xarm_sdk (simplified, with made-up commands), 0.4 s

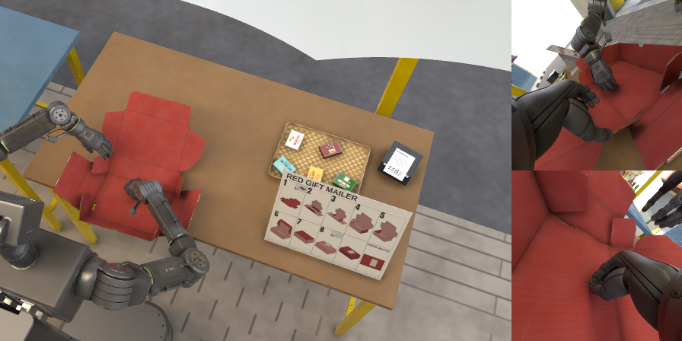R 453 -10 814, 1 0 -100, 37 93 0, 0, tips 11 36 103, 17 43 104, 4 45 104, -11 47 102, -23 49 92. L 516 139 935, -1 -8 -100, 8 99 -8, 50, tips 12 -8 104, 18 -71 105, 3 -71 105, -11 -71 102, -23 -72 92. Base. Camera -138 -606 2533, 44 12 -89, 34 -94 4
right.set_servo_cartesian([453.1, -10.0, 814.0, 179.8, 0.2, 158.2])
right.set_gripper_position(0)
right.move_thumb(11.3, 36.1, 103.0)
right.move_index(17.4, 43.2, 104.3)
right.move_middle(3.6, 44.7, 104.4)
right.move_ring(-10.8, 47.0, 102.1)
right.move_little(-23.0, 48.8, 92.2)
left.set_servo_cartesian([515.6, 138.6, 934.6, -175.1, -0.3, 175.4])
left.set_gripper_position(525)
left.move_thumb(12.1, -8.3, 104.5)
left.move_index(17.6, -70.7, 105.1)
left.move_middle(3.3, -70.7, 105.2)
left.move_ring(-10.6, -70.7, 102.0)
left.move_little(-22.7, -72.5, 91.7)
base.move(0.0, 0.0, 0.0)

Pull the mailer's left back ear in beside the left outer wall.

right.set_servo_cartesian([451.9, -12.0, 805.8, 180.1, 0.0, 158.1])
right.move_thumb(12.3, 33.6, 104.0)
right.move_index(17.4, 46.1, 105.3)
right.move_middle(3.5, 45.8, 105.3)
right.move_ring(-10.8, 47.1, 102.2)
right.move_little(-23.0, 49.2, 92.2)
left.set_servo_cartesian([520.2, 144.1, 889.6, -175.2, -0.3, 175.6])
left.set_gripper_position(510)
left.move_thumb(12.2, -10.2, 104.5)
left.move_index(17.6, -69.3, 105.0)
left.move_middle(3.3, -69.3, 105.2)
left.move_ring(-10.6, -69.3, 102.0)
left.move_little(-22.7, -71.0, 91.7)
